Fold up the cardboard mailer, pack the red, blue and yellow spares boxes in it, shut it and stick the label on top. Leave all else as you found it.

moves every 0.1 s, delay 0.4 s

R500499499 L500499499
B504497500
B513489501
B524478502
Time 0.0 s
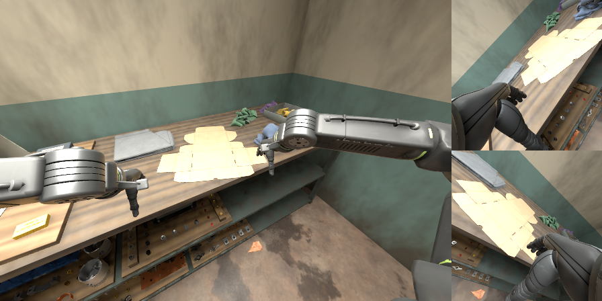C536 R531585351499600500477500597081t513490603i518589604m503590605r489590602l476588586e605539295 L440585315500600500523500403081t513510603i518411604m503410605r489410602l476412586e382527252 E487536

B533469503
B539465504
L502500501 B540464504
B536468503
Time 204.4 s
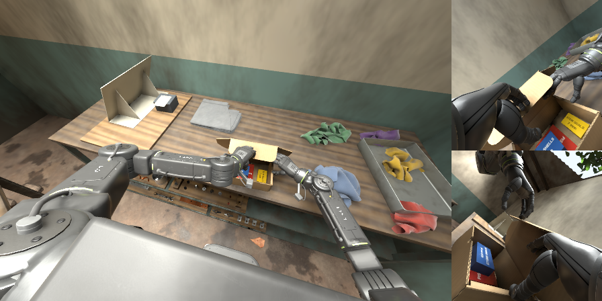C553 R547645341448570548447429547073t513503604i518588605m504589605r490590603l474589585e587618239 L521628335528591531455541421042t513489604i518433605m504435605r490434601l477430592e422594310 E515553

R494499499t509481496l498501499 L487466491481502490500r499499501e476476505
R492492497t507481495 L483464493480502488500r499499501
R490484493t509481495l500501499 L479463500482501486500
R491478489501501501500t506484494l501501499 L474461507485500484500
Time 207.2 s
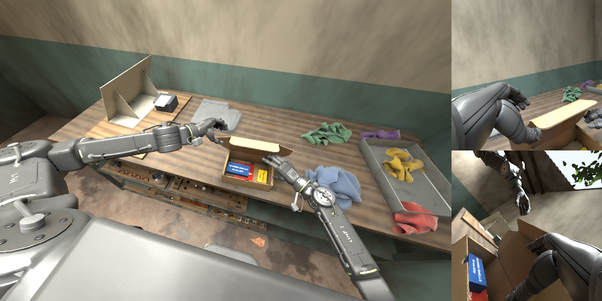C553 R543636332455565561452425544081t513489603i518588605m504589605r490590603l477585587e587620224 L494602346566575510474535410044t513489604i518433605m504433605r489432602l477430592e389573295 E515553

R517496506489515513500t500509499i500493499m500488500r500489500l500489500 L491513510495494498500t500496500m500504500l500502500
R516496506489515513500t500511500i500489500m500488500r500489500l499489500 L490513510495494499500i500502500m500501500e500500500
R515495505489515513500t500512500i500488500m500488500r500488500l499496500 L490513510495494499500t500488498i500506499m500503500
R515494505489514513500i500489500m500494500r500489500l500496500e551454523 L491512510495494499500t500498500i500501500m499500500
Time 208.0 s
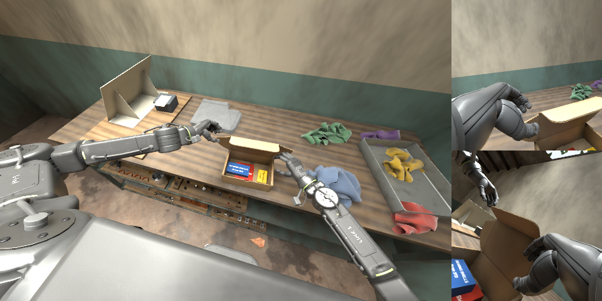C553 R552634336455567559487430570034t512517605i518564606m504562606r490565602l477564592e603608227 L489609352567574510486526405022t513476604i518443605m504441605r489441602l477439592e389575294 E515553

R517497505488515512500 L491512509496494498500
R517496505488515512500 L491512509495494499500
R516497505488514512500 L491512509495494499500
R516496505489514512500 L491512509495495499500
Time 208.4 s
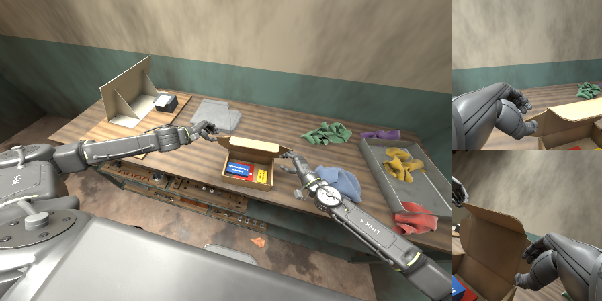C553 R557633338455568558507438578026t513520605i518559605m504559605r490560602l477561592e611597232 L486613355567573510491521403023t512478604i518443606m503441605r489441602l477439592e388575293 E515553

R516496505489514513500 L491512510496495499500
R516496505488515513500 L491512510495495499500
R517496505488515513500 L491512510495494498500
R517496506488515512500 L490512510495494498500
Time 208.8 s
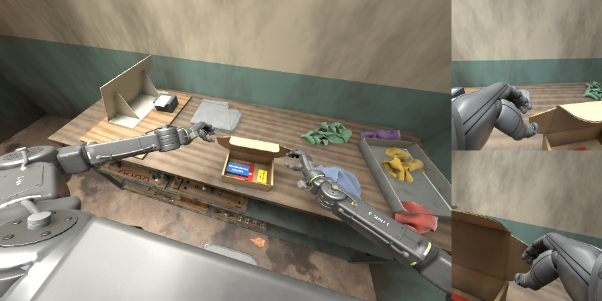C553 R564632340455570556532455583026t512520605i518559605m504559605r490559602l477561592e615591236 L483618359568573510499515401026t512480605i518442606m503441606r489441602l477439592e389577293 E515553

R517496506489515512500 L490512510495494499500
R517495506489515512500e503489511 L490513510495494499500
R517495506489515512500 L491513510495494499500
R517495505489514512500 L491513510495494499500
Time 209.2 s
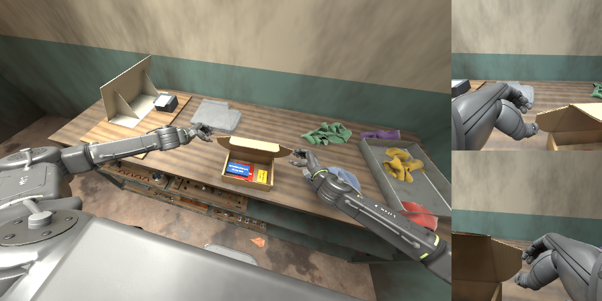C553 R569631342454570554550470581026t512520605i518559605m504559605r490559602l477561592e616588238 L480622363569572510505510401026t512480605i518442606m503441606r489441602l477439592e390578294 E515553

R512497503492509509500 L493509507
hold
L499500500500499500500
hold
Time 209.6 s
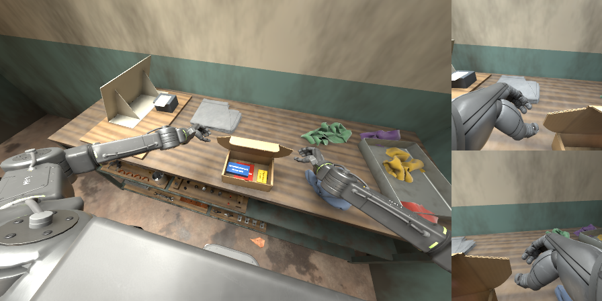C553 R574630344453571553567489573026t512520605i518559605m504559605r490559602l477561592e618585241 L477626366569571510512503401026t512480605i518442606m503441606r489441602l477439592e391579294 E515553

hold
hold
hold
hold
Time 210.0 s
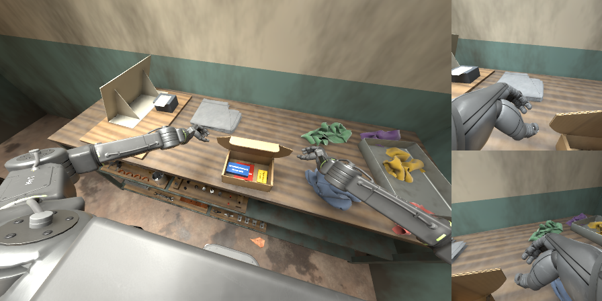C553 R577629345451570552573500568026t512520605i518559605m504559605r490559602l477561592e618583242 L475629368569571511515500401026t512480605i518442606m503441606r489441602l477439592e391580294 E515553

R501499500
hold
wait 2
R491499502500497500500 L510500496
R482499504500493500500 L520500494500499500500
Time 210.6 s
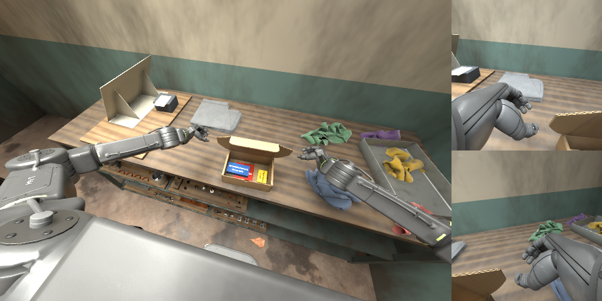C553 R578629346452571552573500568026t512520605i518559605m504559605r490559602l477561592e618583242 L475629368569571511515500401026t512480605i518442606m503441606r489441602l477439592e391580294 E515553

R475499506500489500500 L528500492
R473499507500488500500 L531500492e516513510
R473499507500488500500 L532500492e518513511
R473499506500488500500 L530499492e518513510
R481499504 L521499493500499499500e513510506
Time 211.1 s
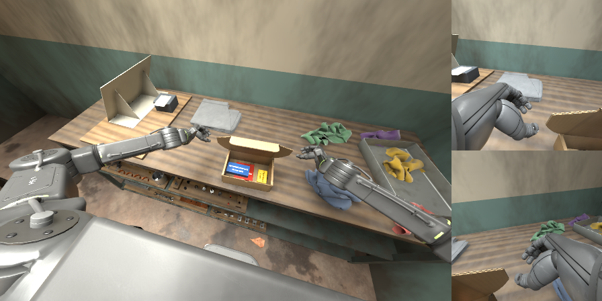C553 R575629346450571550571500570026t512520605i518559605m504559605r490559602l477561592e618584244 L478629368569571511516500401026t512480605i518442606m503441606r489441602l477439592e393581295 E515553

hold
hold
hold
hold
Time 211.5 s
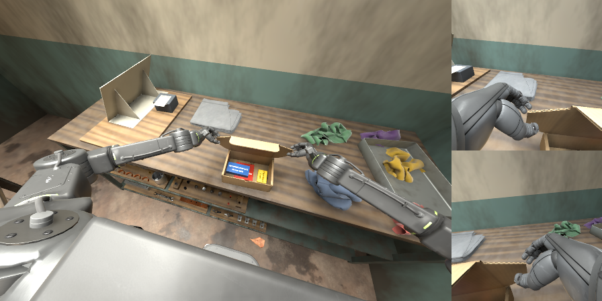C553 R565629349443571542559500581026t512520605i518559605m504559605r490559602l477561592e615584249 L490629365569571512516500401026t512480605i518442606m503441606r489441602l477439592e399587299 E515553

hold
Rt500506500i500494500m500495500r500495500l500495500 Lt501494500i500507500m500506500r500505500l500504500
hold
Rt500506500i500494500m500494500r500494500l500495500 Li500507500m500506500r501500500l500505500
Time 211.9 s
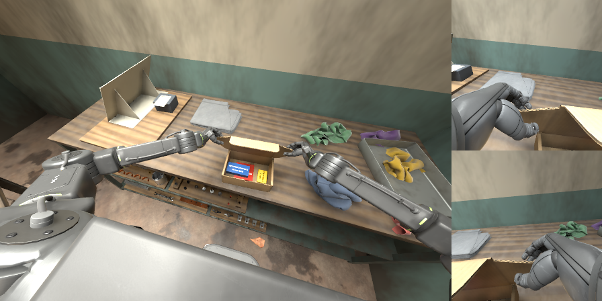C553 R563629349442571541558500582026t512520605i518559605m504559605r490559602l477561592e615584250 L491629365570571512517500401026t512480605i518442606m503441606r489441602l477439592e400587299 E515553

Rt500505500i500494500m500494500r500494500l500495500 Lt500495500i500508500m500506500r500498500l500505500
Rt500505500i500494500m500494500r500494500l500495500 Lt500496500i500507500m500506500l500505500
Rt500505500i500494500m500494500r500499499l500495500 Lt500496500i500508499m500506499r500499500l500506500
Rt500501500i500493500m500494500r500500499l500495500 Lt500495500m500502499l500506500
Rt500500499i500494499m500494499l500495500 Lt500495500l500506500
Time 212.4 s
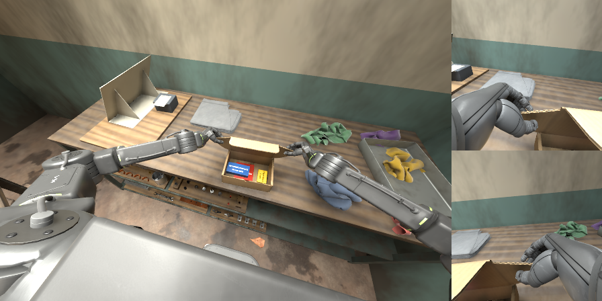C553 R563629349442571541558500582015t513525605i518553606m504554606r490554602l477556592e615584250 L491629365570571512517500401014t513475605i518448606m503447606r489444602l477443592e400587299 E515553

Rt501506498i500498499m500499499l500492500 Lt500497499i500502499m500502499l500508500
Rt501512497i499498498 Lt500494497i500504498m500505498r500501500l500508500
Rt501513497i500499499m500499499r500499500 Lt501490496i499506498m500506498
Ri500498499m500497498 Lt501489496i499506498
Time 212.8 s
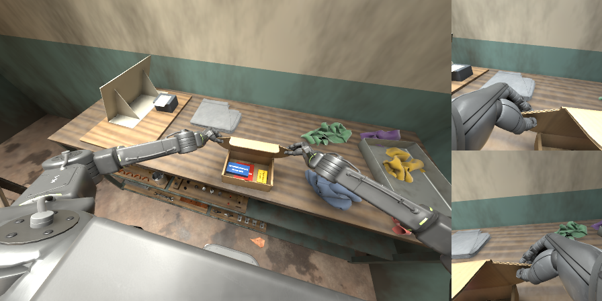C553 R563629349442571541558500582006t512528605i518546606m504547606r489553602l477550592e615584250 L491629365570571512517500401004t513471605i518457606m503452606r490442602l477450592e400587299 E515553

R500500498501503501500t501510497i500498499m500495498r500497499 L499500498500496499500m501505498r500501500
R499501497503509503500t501511496i499497498r500496499 L499501496501490497500i500506497r500501500
R498501495504515505500 L499501494502483494500
R497501494505519506500t502512496i500498499e489523494 L499501493503480492500r500501500
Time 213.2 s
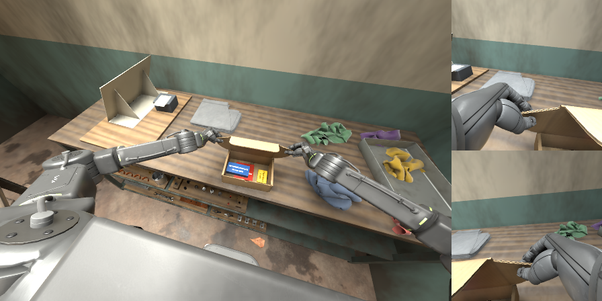C553 R563629349442571541557500582002t512530605i517542604m504547606r489553602l477543592e615584250 L491629365570571512517500401001t513469604i518458605m503452605r490442602l477459592e400587299 E515553

R496501494507521507500e487525494 L500501493504479491500
R496501494508522507500e484527495 L500501493504480491500
R495501494509522507500e482528495 L501500493505483490500
R494501494510522507500 L502500493505486490500
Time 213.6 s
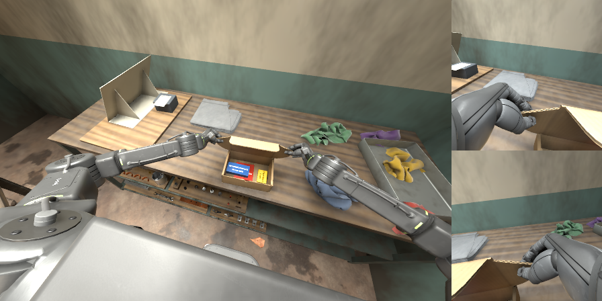C553 R563629349444568547564500577001t512530605i517541603m503546606r489553602l477542592e614587248 L491629364570569519526500403000t513469604i518459605m504453606r490443602l477460592e400590297 E515553

R493501495510521507500 L503501492506488490500t503490496m500506497r500502499
R491501495511521507500 L505501492507489490500
R487501497512517506500t505511496m500495497r501494498e467534497 L509501491508488490500
R481500498513511506500e465534494 L517500490508486489500
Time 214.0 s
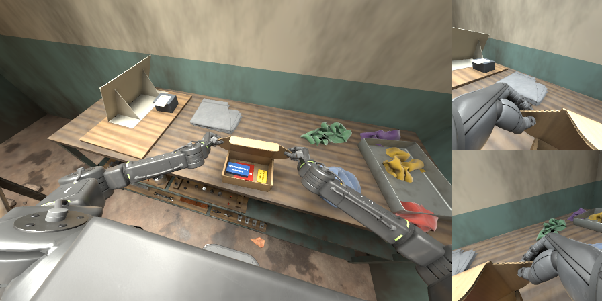C553 R562629348453560565580500559001t511530605i517541603m503547606r489554603l477542592e610596246 L491629363570560538548501412001t512469604i518459605m504452606r490443602l477460592e404599293 E515553

R474500500512506505500e462534492 L524500487508486489500t503493498i498508497m500506498e538535481
R468501501511503504500t505507498i499494498r500497499e456534492 L531501484508489491500e544536477
R468504497i499490497m501493497r500499500l500502501e460529490 L529504481506493494500e538531473
R475507489503499501500t500504499i499489496m501494497r500501500l500503501 L520507479503498497500l500496501e523521475
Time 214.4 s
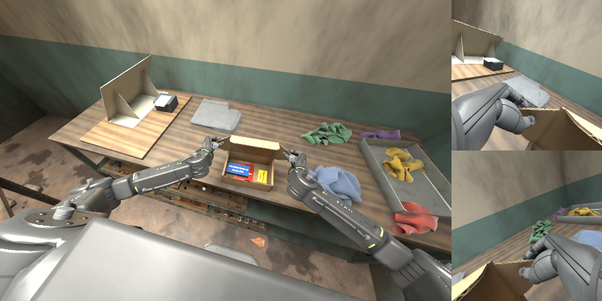C553 R561629347466548581592500539000t510532604i518542604m503547606r489554603l477542592e602605244 L492629361570549552559501419000t512467603i519457605m503452605r490445601l477460592e408606288 E515553

R482510481500497500500t498507498m501494498 L508510477500502500500m501507497e506511480
R487514477498495500500t497508498 L501513475498505501500t500493498m501504498l500499500e494504484
R490517477498494500500 L498517476498506502500e488500487
R492520478498494500500 L498520477498506502500t500492498
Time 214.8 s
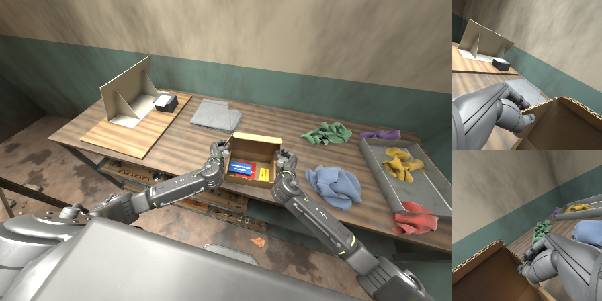C553 R551630346469536588594500533004t516533604i518550607m503548606r490549601l477542592e587618240 L501630357566536566571501429001t514466603i517452607m503453606r490445601l476462591e421619278 E515553

R493523480498497500500 L497523479499503501500
R493525482499502500500 L496525480499498500500
R494526484499504497500e482511483 L496526483499496500500e507510475
R496524486499501492500m500497498e484510485 L496525486500499499500e505508476
